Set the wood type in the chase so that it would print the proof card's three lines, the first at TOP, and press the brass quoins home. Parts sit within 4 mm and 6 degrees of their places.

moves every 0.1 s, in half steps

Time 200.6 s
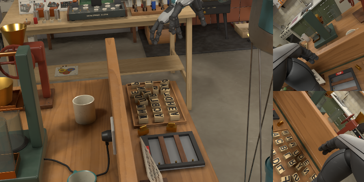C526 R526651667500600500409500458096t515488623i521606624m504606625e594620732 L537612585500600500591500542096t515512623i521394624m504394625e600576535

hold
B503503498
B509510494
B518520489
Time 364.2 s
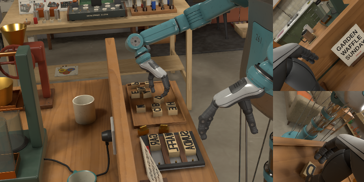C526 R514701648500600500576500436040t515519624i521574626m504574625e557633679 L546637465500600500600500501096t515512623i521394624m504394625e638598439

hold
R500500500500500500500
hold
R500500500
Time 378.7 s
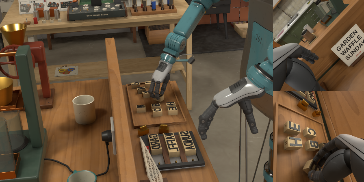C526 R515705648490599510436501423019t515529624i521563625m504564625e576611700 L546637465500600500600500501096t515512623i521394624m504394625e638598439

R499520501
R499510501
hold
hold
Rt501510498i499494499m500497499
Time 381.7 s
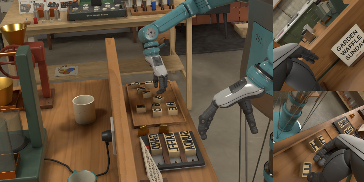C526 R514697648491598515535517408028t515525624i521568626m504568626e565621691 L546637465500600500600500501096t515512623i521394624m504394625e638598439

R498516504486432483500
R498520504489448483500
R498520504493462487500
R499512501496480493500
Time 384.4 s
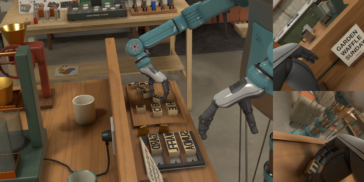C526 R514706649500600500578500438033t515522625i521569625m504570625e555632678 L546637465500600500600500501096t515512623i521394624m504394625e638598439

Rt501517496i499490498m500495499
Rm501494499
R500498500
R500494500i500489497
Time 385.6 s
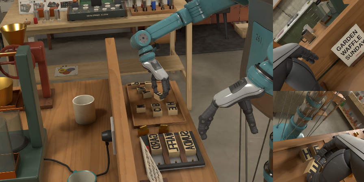C526 R515697635496600508554509417031t515523624i521569625m505570625e559628684 L546637465500600500600500501096t515512623i521394624m504394625e638598439

R507498394511568506500
R508498393508568506500
R507498394506568503500
R506498393504568502500
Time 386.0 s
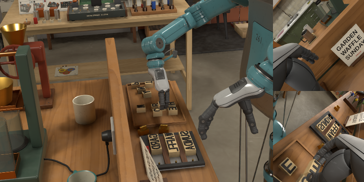C526 R517696613499599517508517402031t515523624i521569625m505570625e559633680 L546637465500600500600500501096t515512623i521394624m504394625e638598439

R504500394501568501500
R505500395499570501500t502516496
R507500397496570501500
R507500400494568503500
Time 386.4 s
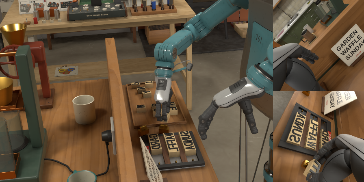C526 R518696590507599515459517410031t515523624i521569625m505570625e557643668 L546637465500600500600500501096t515512623i521394624m504394625e638598439

R507504400494568506500
R508506398491568508500
R508504398490568512500
R510504400491568514500
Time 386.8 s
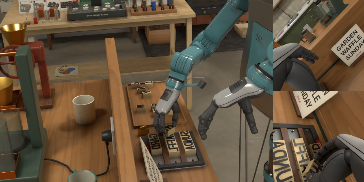C526 R519697569507600505420509440031t516523624i521569625m505570625e561656648 L546637465500600500600500501096t515512623i521394624m504394625e638598439

R511506401493566515500
R512508408495564518500
R509512422497554517500
R509516442498538513500
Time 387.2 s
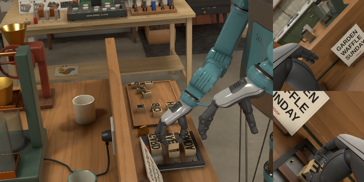C526 R520698549497600499402497481031t516523624i521569625m505570625e570663623 L546637465500600500600500501096t515512623i521394624m504394625e638598439

R505516465500524508500
R503508486
hold
R500500500
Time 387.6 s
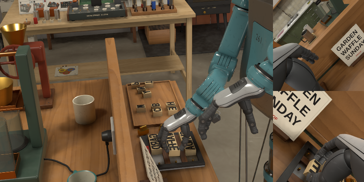C526 R521700544493600500401493492031t516523624i521569625m505570625e572662616 L546637465500600500600500501096t515512623i521394624m504394625e638598439

hold
R501502499e494498503
R504508502500500506500
R506514503501500510500
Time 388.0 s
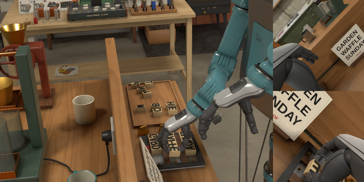C526 R521701544490600500401490492031t516523624i521569625m505570625e572662617 L546637465500600500600500501096t515512623i521394624m504394625e638598439

R507518502501500507500
R503518500
R503512500
R503504500500500497500
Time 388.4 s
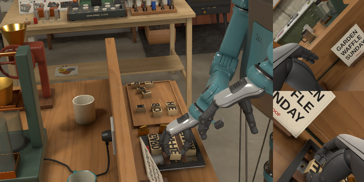C526 R522704544488599500401488492031t516523624i521569625m505570625e573663617 L546637465500600500600500501096t515512623i521394624m504394625e638598439

R500504500500500489500
R496506501501500480500
R494512503502500482500
R494514503502500490500
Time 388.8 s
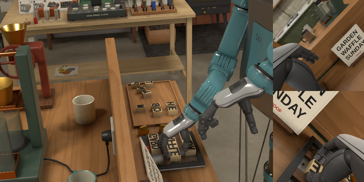C526 R522706545500600501400500492031t516523624i521569625m505570626e572662616 L546637465500600500600500501096t515512623i521394624m504394625e638598439

R497508503
hold
hold
R500500500
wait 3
Rt502514497i500492498m499496498
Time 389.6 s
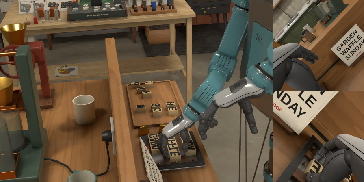C526 R521706545500600501400500492031t516523624i521569625m505569625e572662616 L546637465500600500600500501096t515512623i521394624m504394625e638598439

Rt501506499i500497499m500498499
Rt500499500i500501500m501500500
Rm501501500
Rt500498500i500501500m500502500
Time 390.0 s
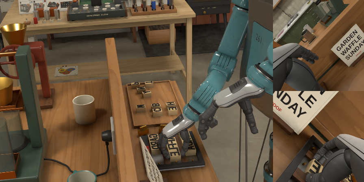C526 R521706545500600501400500492034t516521624i522570625m505571625e572662616 L546637465500600500600500501096t515512623i521394624m504394625e638598439

Rt500498500i500502500m500503500
Rt500497500i500503500m500503500
Rt500498500
Rt500499500
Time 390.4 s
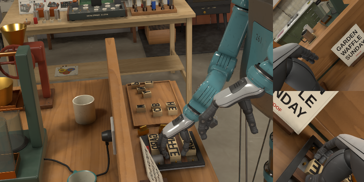C526 R521706545500600501400500492040t516519624i522573625m505574625e572662616 L546637465500600500600500501096t515512623i521394624m504394625e638598439

Rm499501500
R501496499
R501484499
R500468500
R500462514i499501500
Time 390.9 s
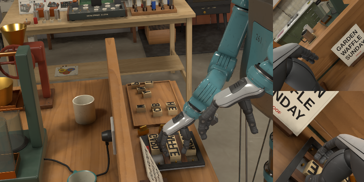C526 R522702545500600501400500492041t516519624i522574625m504575625e571662616 L546637465500600500600500501096t515512623i521394624m504394625e638598439

R501468530
R504482551
R504494571
R504500585
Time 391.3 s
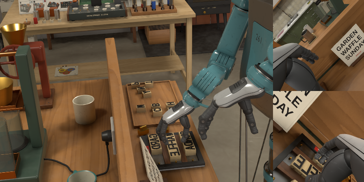C526 R522698555500600501400500491041t516519624i521574625m504575625e572664625 L546637465500600500600500501096t515512623i521394624m504394625e638598439

R505500592e510504589
R506500596e510498592
R506500596500502500500e516494592
R506502596
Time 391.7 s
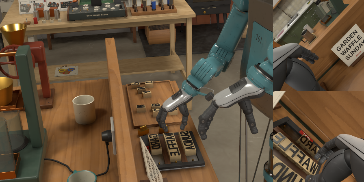C526 R523698575500600501400500492041t516519624i521574625m504575625e575664644 L546637465500600500600500501096t515512623i521394624m504394625e638598439

R505502595
R505500595
R505500595
R506500596
